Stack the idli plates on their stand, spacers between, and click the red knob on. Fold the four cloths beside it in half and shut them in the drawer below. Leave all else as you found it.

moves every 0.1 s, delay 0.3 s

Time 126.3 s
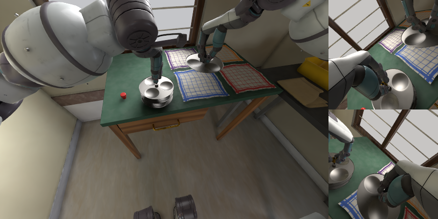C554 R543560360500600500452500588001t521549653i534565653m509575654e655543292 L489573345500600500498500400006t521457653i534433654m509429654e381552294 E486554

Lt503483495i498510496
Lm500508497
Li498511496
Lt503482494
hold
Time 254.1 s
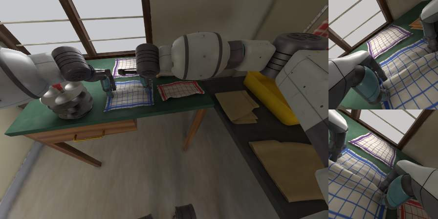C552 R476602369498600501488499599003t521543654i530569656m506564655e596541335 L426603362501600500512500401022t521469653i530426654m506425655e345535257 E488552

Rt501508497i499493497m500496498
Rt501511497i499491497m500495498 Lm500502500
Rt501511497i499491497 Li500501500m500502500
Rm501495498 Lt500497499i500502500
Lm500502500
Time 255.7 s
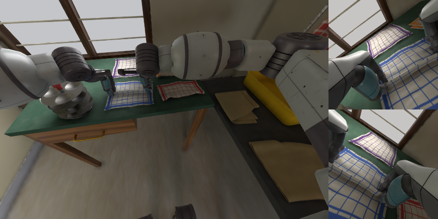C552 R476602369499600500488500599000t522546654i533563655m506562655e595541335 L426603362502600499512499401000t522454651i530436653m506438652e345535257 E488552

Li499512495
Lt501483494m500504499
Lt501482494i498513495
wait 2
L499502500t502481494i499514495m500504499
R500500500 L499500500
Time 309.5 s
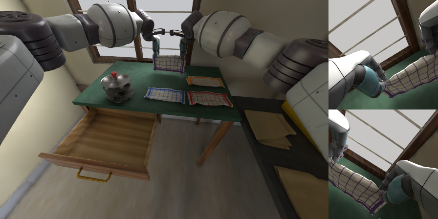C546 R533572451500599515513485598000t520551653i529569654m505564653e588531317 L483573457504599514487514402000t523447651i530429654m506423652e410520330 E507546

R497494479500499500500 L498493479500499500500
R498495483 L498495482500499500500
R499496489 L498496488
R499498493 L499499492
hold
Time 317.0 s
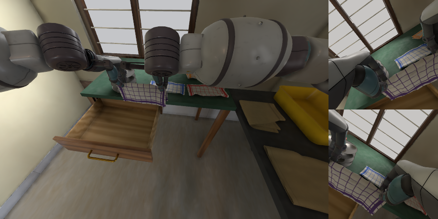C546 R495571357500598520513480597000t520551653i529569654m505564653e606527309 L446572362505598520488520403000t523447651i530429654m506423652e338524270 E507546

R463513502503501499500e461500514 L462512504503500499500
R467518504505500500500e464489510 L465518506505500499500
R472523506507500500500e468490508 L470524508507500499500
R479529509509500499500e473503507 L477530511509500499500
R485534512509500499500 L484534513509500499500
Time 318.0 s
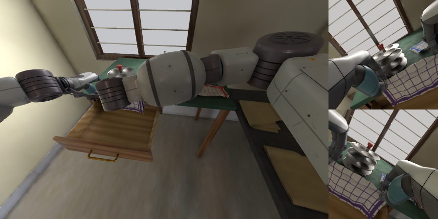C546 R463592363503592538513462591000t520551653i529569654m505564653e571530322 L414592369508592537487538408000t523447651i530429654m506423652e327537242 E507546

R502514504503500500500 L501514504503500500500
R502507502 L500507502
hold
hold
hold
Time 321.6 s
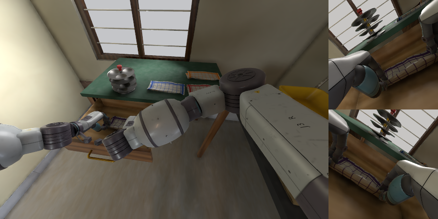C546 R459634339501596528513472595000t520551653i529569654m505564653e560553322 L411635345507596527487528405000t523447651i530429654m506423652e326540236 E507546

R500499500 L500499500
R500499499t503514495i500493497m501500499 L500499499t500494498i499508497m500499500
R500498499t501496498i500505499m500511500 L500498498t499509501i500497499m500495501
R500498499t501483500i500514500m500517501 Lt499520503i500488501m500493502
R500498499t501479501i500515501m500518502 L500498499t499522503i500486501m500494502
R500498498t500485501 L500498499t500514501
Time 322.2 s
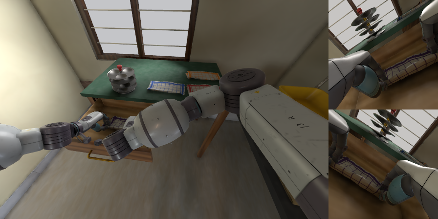C546 R459634339501596528513472595000t521551653i529569654m506564653e561553322 L411635345507596527487528405000t523447651i530429654m506423652e326540236 E507546

R499498496499500500500i500503500m500504500 L500498497499500501500t500505500i500497500
R499497494498500500500 L499497494498500501500
R499493491497500500500 L499493490497500500500
R499490489496500501500 L499490488495501500500e499500484
R499487491494500501500 L499487491494500501500e499501488
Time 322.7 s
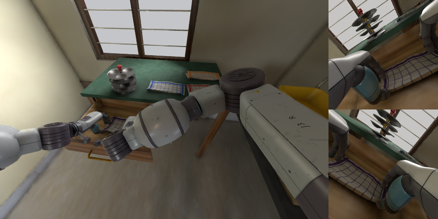C546 R459633338501596527513473595032t521532653i530585655m506585655e560553322 L411634344506596527487527405032t521468653i530415654m506416655e326540235 E507546

R500485496492500501500 L499484497493500501500
R501482502492500501500 L501482502492500501500
R502480505493500500500 L502481504493500501500
R503479507496500500500 L504479506495500501500
R504480508498500501500 L505479508
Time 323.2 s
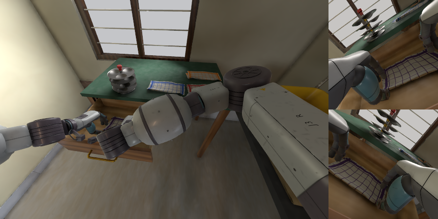C546 R459628333500598518514482597032t521531653i530584654m506584654e563550322 L411628339505598518487518403032t521469653i530416654m506416655e325540230 E507546

R505480508498500501500 L505479509498500500500
R506479509498500500500 L505479509
R506480509 L505479509499500501500
R505480509499500500500 L505480509499500501500
R504483508 L504483508498500500500
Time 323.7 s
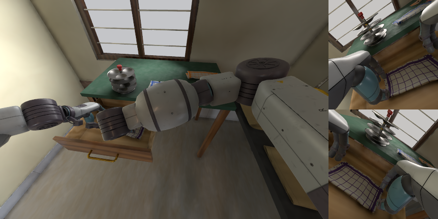C546 R460617336499599511514490599032t521531653i530584654m506584654e568544322 L412617342504599509486510401032t521469653i530416654m506416655e326539233 E507546

R504486507499500500500 L503486507
R503489505499500500500 L502489505
R502492503 L502492504
hold
hold
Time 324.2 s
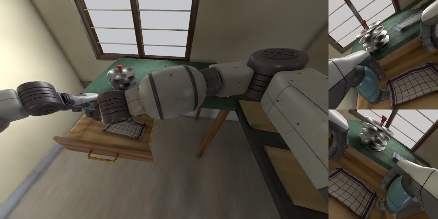C546 R463607340499600508514492599032t521531653i530584654m506584654e573538321 L414607346504600507486507401032t521469653i530416654m506416655e326538238 E507546

R500500500
hold
Rt500498500i500502500m500502500 L501499500t500501500i500499500m500498500
R505498501t500495500i500506500m500506500 L505497501t500505500i500495500m500495500
R511495503499500501500t500492500i500508500m500508500 L510495503t500508500i500492500m500492500
R519490505 L519491505499500501500t500507500i500493500
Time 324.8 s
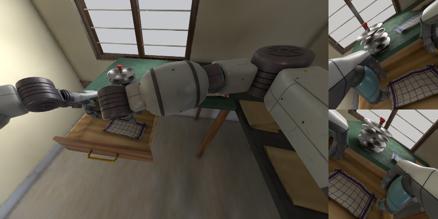C546 R464605341499600508514492599033t521531653i530584654m506584654e574536321 L415605347504600507486507401032t521469653i530416654m506416655e326537239 E507546

R526487507 L527487507
R531485508500501500500 L532484508499501500500
R533484508499501500500 L533483508e510490535
R533484508 L534483509
R533484509 L534483510500501501500
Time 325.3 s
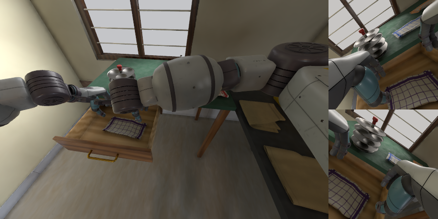C546 R473600343498600507514493599049t521523653i530592654m506593654e582534319 L424601350503600506486506401049t521477653i530407655m506407655e328536247 E507546

R534485510499501500500 L535487510499501501500
R534487511 L535488512
R534490513 L535490515500501500500
R534492515500501499500 L534492516e523489538
R534493515500502500500 L534493516500501500500e523489536
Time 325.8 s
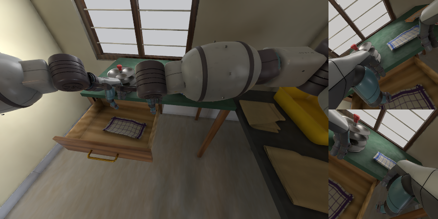C546 R491592348498600506515495599049t521523653i530593654m506593654e601528312 L443592355503600505485505401049t521477653i530407655m506407655e336531267 E507546

R535494516500502500500 L534493517500501500500e523490534
R534495518 L534495518500502500500e525492533
R531495521500501500500 L532495522
R525500525500501500500 L526499527
R520503531 L520502531500501500500
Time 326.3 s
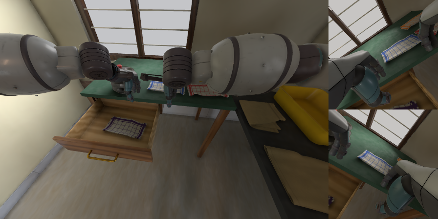C546 R509588356498600505517495598049t521523653i530593654m506593654e617527303 L461588364503600504483505402049t521477653i530407655m506407655e348527287 E507546

R514504535500501500500 L514505535e519499520
R509505536 L509506537e519498518
R506506536500500499500 L507506538500500500500e518500517
R506507536500500499500 L506506537e519503517
R505506533 L506505533e516503514
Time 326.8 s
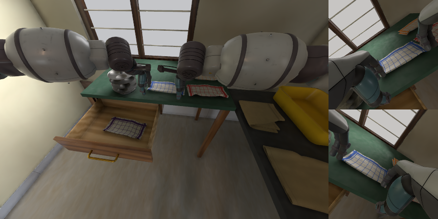C546 R521589372498600505519496598049t521523653i530593654m506593654e623528298 L473590380503600504481504402049t521477653i530407655m506407655e361525302 E507546

R504504527 L505504528e513503511
R503504519 L503503519e510501508
R502502513500501500500 L502501513
L501501506
R500500502
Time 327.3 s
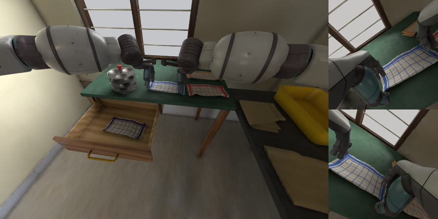C546 R524591389499600504519496598049t521523653i530593654m506593654e619529301 L476592397503600503481503402049t521477653i530407655m506407655e370525310 E507546

L499500500500500500500
hold
hold
R500502499 L500502500
R500504498 L501504499
R501507498 L501507499500501500500
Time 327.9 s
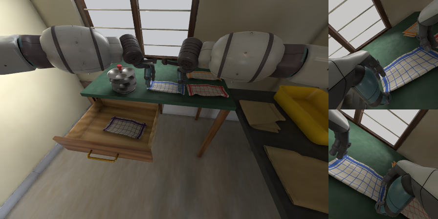C546 R524592391499600504520497598049t521523653i530593654m506593654e618530302 L476592400503600503481503402049t521477653i530407655m506407655e372525311 E507546

R501509497 L502509498
R501510497500501500500 L502511498500501500500
R501511497 L502512498
R502511498 L501512499
R501512498 L501512499
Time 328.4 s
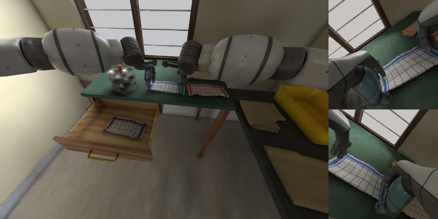C546 R525594390499600504520497598049t521523653i530593654m506593654e618531302 L477595399503600503480504402049t521477653i530407655m506407655e372527312 E507546

R501511499 L501511499
R500509500 L500509499
R500506500 L499506500e500500500
R500504500 L500504500e500499500
Le500500500
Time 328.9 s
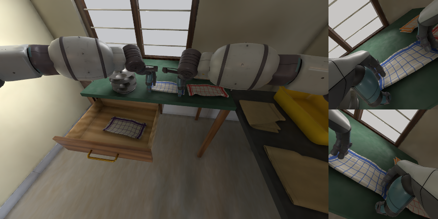C546 R525600389499600504520497598049t521523653i530593654m506593654e619534302 L477601398503600503479503402049t521477653i530407655m506407655e372530312 E507546

L500501500
hold
R500501500
hold
hold
hold
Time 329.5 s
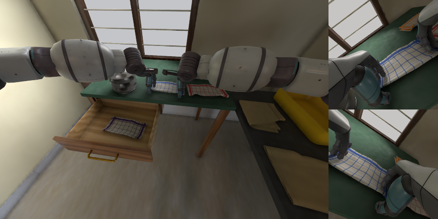C546 R525602389500600504521496598049t521523653i530593654m506593654e619535302 L477603399503600503479504402049t521477653i530407655m506407655e373530312 E507546

R500501500 L500501500
R500502500 L500502500
R500502500 L500502500
R500502500 L500502500
L500502500
L500502500
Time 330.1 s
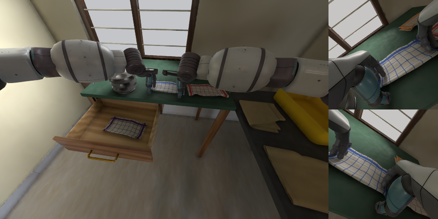C546 R525603389499600504521496598049t521523653i530593654m506593654e619535302 L477604399503600503479504402049t521477653i530407655m506407655e373531312 E507546

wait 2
Rt500504500i500497500m500497500 Lt500496500i500503500m500504500
Rt500505500i500496500m500495500 L500502501499500500500t500495500i500505500m500506500
R500502500499500501500t500505500i500496500m500495500 Lt500495500i500505500m500506500
Rt500505500i500496500m500495500 Lt500495500i500505500m500506500
Rt500505500i500496500m500495500 Lt500496500i500505500m500506500
Ri500496500m500495500 Lt500495500i500505500m500506500
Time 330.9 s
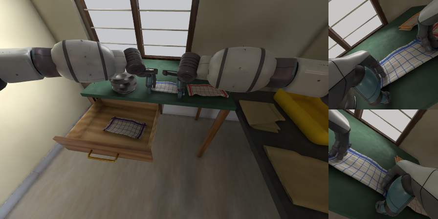C546 R525603389499600503520497598043t521525653i530589654m506589654e619536302 L477604399503600502479502402042t521474653i530411655m506412655e373531313 E507546

R500501501t500505500i500496500m500495500 Lt500495500i500505500m500506500
Rt500505500i500496500m500495500 Lt500494500i500505500m500506500
Rt500505500i500496500m500495500 Lt500494500i500505500m500506500
Rt500505500i500496500m500495500 L500501501t500493500i500505500m500506500
Rt500506500i500496500m500495500 Lt500492499i500505500m500506499
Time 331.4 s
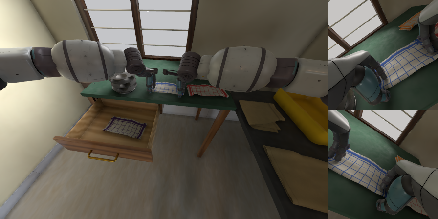C546 R525603389498600502521498598032t521530653i529583654m506582654e619536302 L477604399503600502479502402031t521471654i530419655m506421655e373531313 E507546

Rt500506500i500496500m500495500 Lt500493499i500505500m500506499
Rt500507499i500496500m500495500 Lt500493500i500505500m500506500
Rt500508499i500496500m500495500 L500501500t500495500i500505500m500505500
Rt500507499i500495500m500495500 Lt500494500i500506500m500505500
Ri500495500m500495500 Lt500493500i500506500m500505500
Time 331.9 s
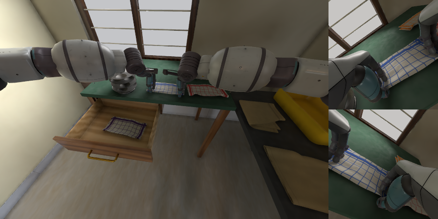C546 R525603389498600502521498598019t521536654i529577654m506574655e619536302 L477604399503600502479502402013t521462653i530427655m506430654e373531313 E507546

Rt500504500i500495500m500495500 Lt500493500i500506500m500505500
Rt500503500i500495500m500494500 Lt500492499i500506499
Rt500504500i500495500m500494500 Lt500491499i500506499
R500502500t500504500i500495500m500499499 Lt500491499
Rt500504500i500494500m500500499 Lt501493498m500503499
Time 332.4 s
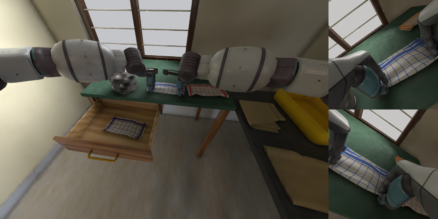C546 R525603389499600503521498598003t521545653i529569655m506567655e619536302 L477604399503600502479502402000t521457654i530435655m505438655e373531313 E507546

Rt500505500i500494499 Lt501488496i499508497m501504498
R500501500t500506500 Lt501485496i499509497m501504498
Rt500504499m500499500 Lt501485496
Rt501508497i500492497m500496499
Rt501511496i500489496m500495498 L500502501
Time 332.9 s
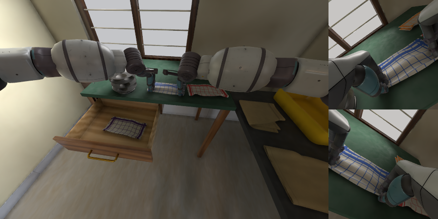C546 R525603389499600503520498598000t521547654i530565655m506565655e619536302 L477604399503600502479503402000t521454654i530437655m506439654e373531313 E507546

Rt501512496
hold
hold
Rt502513496i498489496 Lt502484495i500509497m500504498
Rt502520493i498484494m501496498 Lt502477492i499514495m500506497
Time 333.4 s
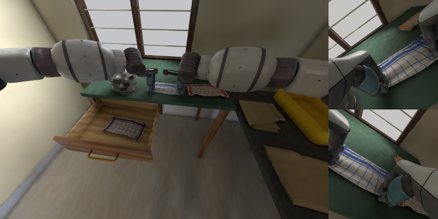C546 R525603389498600503521498598000t521548654i531564655m505562653e619536302 L477604399503600502479503402000t521454655i530438655m506439655e373531313 E507546

Rt503523492i498482493m501495498 Lt503474490i499515493m501507496
hold
Rt504523491
Rt504524491 Li498514494
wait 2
R500498501501501499500 L500499501
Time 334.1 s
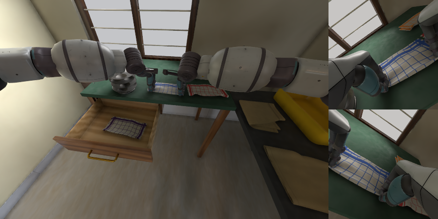C546 R525603389498600503521498598000t519549654i527563655m506561653e619536302 L477604399503600502479503402000t521453654i532439654m507439654e373531313 E507546

R500494501 L500494502501500500500
R500487502502500499500 L500487503502501500500
R500481503503500499500 L500480502503501500500
R500477504504500500500 L501476502503500500500
R500476505503499500500 L501475503503499499500e500489499
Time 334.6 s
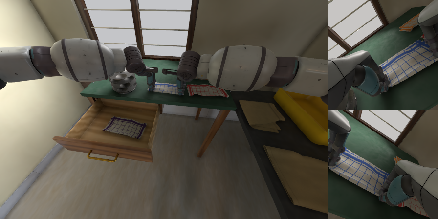C546 R525601389499600504521496598000t519549654i527563655m506561653e619535302 L478602399503600503479503402000t521452654i533441654m507439654e373530312 E507546

R500476506503498499500 L501476504503498499500e500489499
R500477506503498499500 L500476504504498499500e499490498
R500476505504498500500 L500476502504498499500
R501476502504498500500 L500475499503498499500
R501477498503498500500 L499476494502498500500
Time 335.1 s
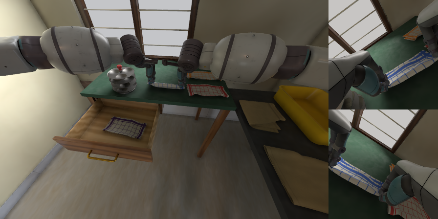C546 R525589392500599510519490598000t519549654i527563655m506561653e619530301 L478589401504600509481509402000t521451654i532441654m507439654e372526311 E507546

R500476495502498500500 L499476491502498500500
R499477491502498499500 L499479487502499500500
R498479488 L498480486502499500500e494489494
R498482487501499500500 L498483486
R499486489501499500500 L499486488501499500500
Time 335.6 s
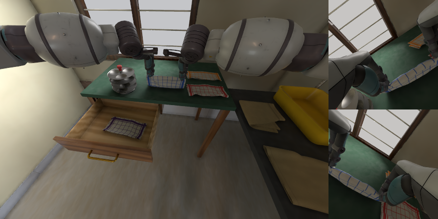C546 R525576392500599516516485598000t519549654i527563655m506561653e621525299 L478577399505599514484515402000t521451654i532441654m507439654e370522310 E507546

R499490493 L499490492
R499493496500499500500 L499493495500499500500
L499497497
R500499499
hold
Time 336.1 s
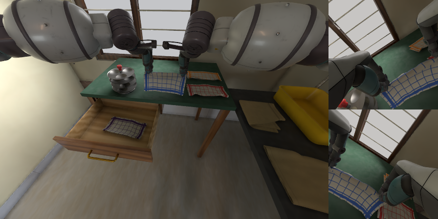C546 R524568387500598518514482597000t519549654i527563655m506561653e623521297 L477568393504598517486517403000t521451654i532441654m507439654e367518306 E507546

hold
hold
hold
hold
hold
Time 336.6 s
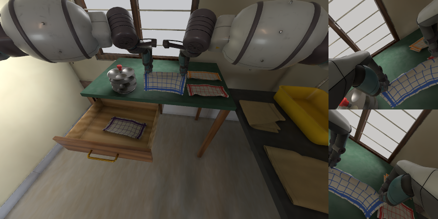C546 R524567386500598518514483598000t519549654i527563655m506561653e624520297 L477568392504599517486517402000t521451654i532441654m507439654e367518306 E507546

hold
hold
hold
hold
hold
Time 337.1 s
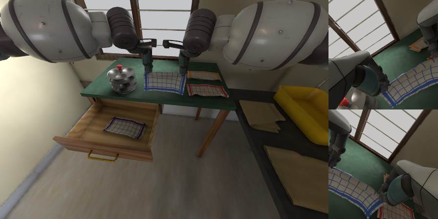C546 R524567386500598518514483598000t519549654i527563655m506561653e624520297 L477568392504599517486517402000t521451654i532441654m507439654e367518306 E507546

R499500495 L499500495
R497500488 L497500489
R494499480e501495498 L493499480
R491498473e503494497 L491498473
R489498468500499500500e502495497 L490498468500499500500e483499484
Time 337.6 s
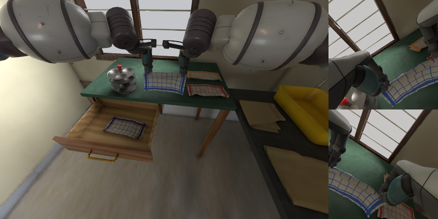C546 R524568385500598518513483598000t519549654i527563655m506561653e624520297 L476568391504599517486517402000t521451654i532441654m507439654e366518306 E507546

R489499466 L489499466e483499483
R488498467 L487498467e483497481
R485500468 L484500468
R478500473500499499500 L479500472
R472502478 L473501477500499500500
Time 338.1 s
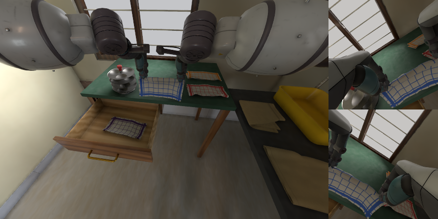C546 R519567369500598518513482598000t519549654i527563655m506561653e625518295 L471567375505598517487518402000t521451654i532441654m507439654e359518299 E507546

R467504486501500499500 L468503485501500500500
R465505493 L465504493502501500500
R464505497502501500500e465496521 L463505498e477510465
R463505499502501500500 L464505500501500500500e479508466
R464505499502500499500 L464505501502500499500e481508465
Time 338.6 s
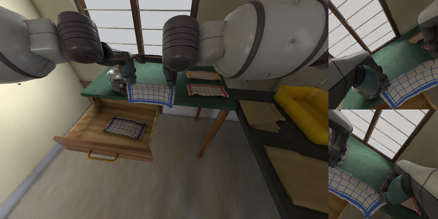C546 R505568358500598520512480597000t519549654i527563655m506561653e617517301 L458567363504598519487519403000t521451654i532441654m507439654e347521284 E507546

R464505500502500499500 L464505501e480511464
R464504500502500500500 L463505501502501500500
R464506500502501500500 L463506501502501500500
R465509501503501500500 L464508502503501500500
R466512503504500500500 L466510503504500499500
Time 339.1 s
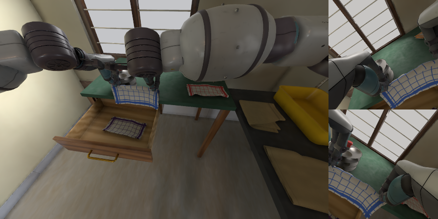C546 R485570357501597523513477596000t519549654i527563655m506561653e598516312 L439570363505597522487522403000t521451654i532441654m507439654e335527266 E507546

R469517505506500499500 L470516505506500499500
R474522507508500499500m500495497 L474522508508500499500
R480527510510500499500 L479528511510500498500
R486530512512500499500 L486531513511500498500
R491533513512500499500m501495498 L492533513511500498500
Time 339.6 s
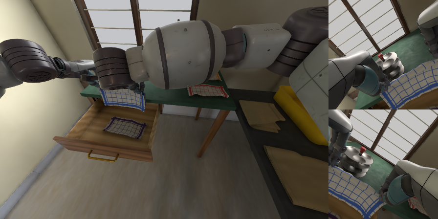C546 R467577359503595530513470594000t519549654i527563655m506561653e578518319 L421577365506595529486530406000t521451654i532441654m507439654e329534248 E507546

R495533514510499499500 L496533513511500499500
R499529512509499499500 L499530512509500499500
R501525510508500499500 L501525510507500499500
R501518507505500499500e493507501 L501518508506500499500
R501512505503500500500e494499501 L501512505504500499500
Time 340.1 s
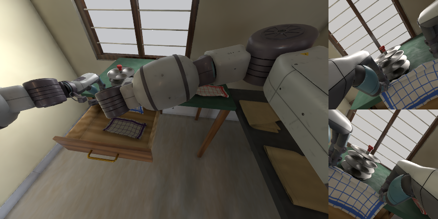C546 R462593367505588548512452587000t519548654i527562655m506561653e567526322 L415593373509588547487548413000t521451653i532441654m507439654e327537243 E507546

R501505503502500500500e496496500 L501505502502500500500e500500505
hold
L500498501
R500501499 L500502500500500500500
L500500500
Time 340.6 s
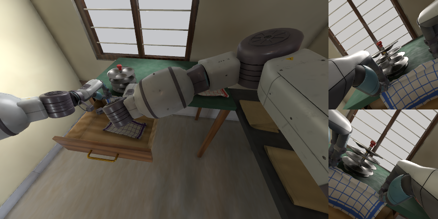C546 R462600370506584555512445583000t519548654i527562655m506560654e563529323 L415600376510584553488554417000t521451653i532441654m507439654e328539246 E507546

hold
hold
hold
hold
hold
hold
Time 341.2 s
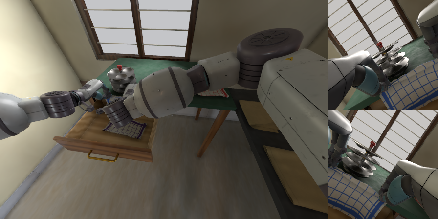C546 R462600370506584554512445583000t519548654i527562655m506560654e563529323 L415600376510584553488554417000t521451653i532441654m507439654e328539247 E507546

R500503500 L499503500
R500506499 L499506499
R500511499 L500510499
R500514498 L500514498
R500516496 L499517497
R499516494 L499517495
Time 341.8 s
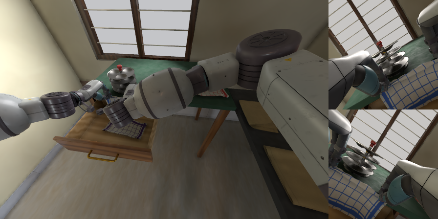C546 R462601370506584554512445583000t519548654i527562655m506560654e563530323 L415601376510584553488554417000t521451653i532441654m507439654e328539247 E507546

R499515491 L499515491499500500500
R499513488499500500500 L498513487
R498511486498500500500 L498511485499500500500
R498510485498500500500 L498510485498500500500
R498510485498500500500 L498509485498500501500
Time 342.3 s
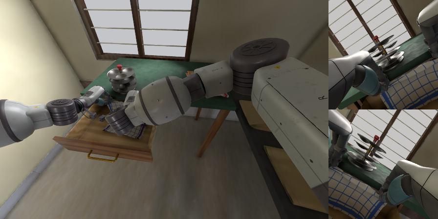C546 R462609367506584554512445583000t519548654i527562655m506560654e561535323 L415609373510584553488554417000t521451653i532441654m507439654e328540247 E507546

R498509485498500501500e493497501 L498510485497500501500
R498509485497500501500e489489501 L498510485496500500500
R498509485496500500500e491494500 L498509485496500500500
R499509485495501500500e497502500 L498509485496500501500
R499509485495501500500 L498509485495500501500
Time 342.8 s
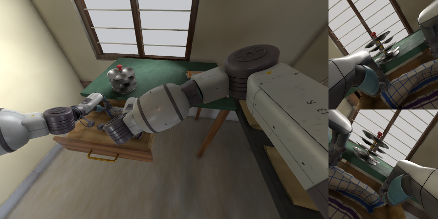C546 R461615359505586552512448585000t519548654i527562655m506560654e558537323 L414614365509586550488551415000t521451653i532441654m507439654e327540242 E507546

R498510485495500500500 L498509485495500501500
R498509485495500501500 L498508485496500500500
R498509485495500501500 L498509485495500500500
R499509486495500501500 L498510486494500501500
R499509486494500501500 L498510486494501501500
